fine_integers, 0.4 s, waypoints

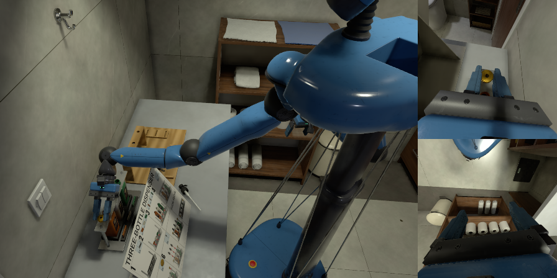R 250 -230 959, 24 -2 -97, 45 89 9, 94. L 369 770 1011, -54 55 -64, 72 70 0, 27. Base. Camera -352 888 1979, 56 -49 -67, -64 -77 2
25047,-22993,95873,6874,28188,564,9400,36870,76991,101116,-8944,-21206,-4201,2702,0,0,0

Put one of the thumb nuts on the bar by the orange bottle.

25043,-23041,95862,6876,28190,562,9400,35807,78275,100539,-8631,-21305,-4053,1485,-1,-1,-1
